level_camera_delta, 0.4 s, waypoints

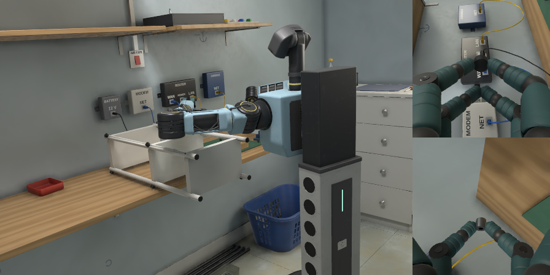R 201 410 2198, -8 63 77, -42 68 -60, 112, tips 19 -92 115, 19 92 115, -19 11 132, -19 -13 133. L -99 276 1814, 10 1 99, -9 100 0, 12, tips 19 13 131, 19 -15 131, -19 -6 127, -19 6 127. Base. Camera 1346, -2 23 97, 100 8 0

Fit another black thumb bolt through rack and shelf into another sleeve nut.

R501504505499500500500t500500500i500499501m500488496r500512495 L500502506499500500489t500488495i500519492m500509496r500491496 B470515499
